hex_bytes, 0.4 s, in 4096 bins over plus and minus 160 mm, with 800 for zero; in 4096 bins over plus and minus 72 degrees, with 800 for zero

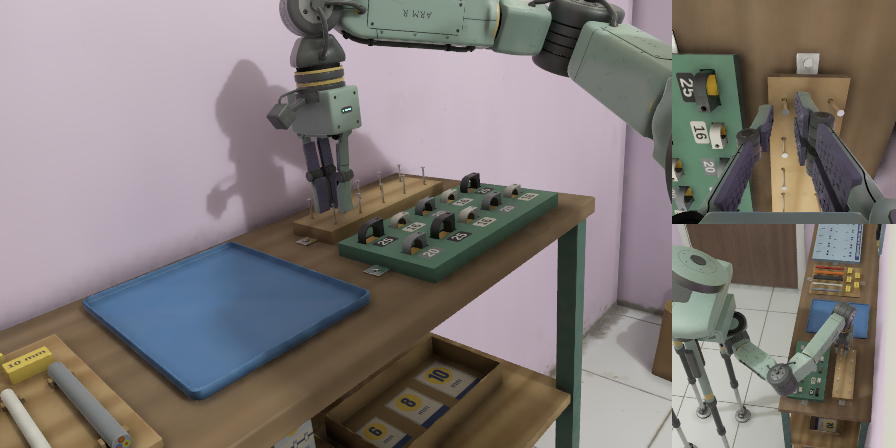R -27 212 707, 0 100 -1, -70 1 72, 21. Base. Camera 268, -4 33 94, 99 13 0

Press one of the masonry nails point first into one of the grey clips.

7FE8077FE7F68097FAFFF800800800
